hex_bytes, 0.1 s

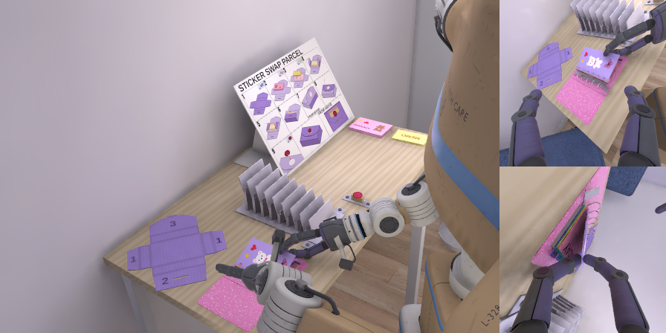R 1 776 840, -94 33 0, -31 -89 -32, 1, tips 0 -9 145, 0 8 146. L -55 703 705, -21 61 76, 95 32 1, 126, tips 0 75 146, 0 -74 147. Base. Camera 820, -5 54 84, 99 10 0

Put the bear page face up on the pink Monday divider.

7EC7F47B789E839804FC38007E87FB8008288007F57D082B8227E5884000800800800800800800800800800
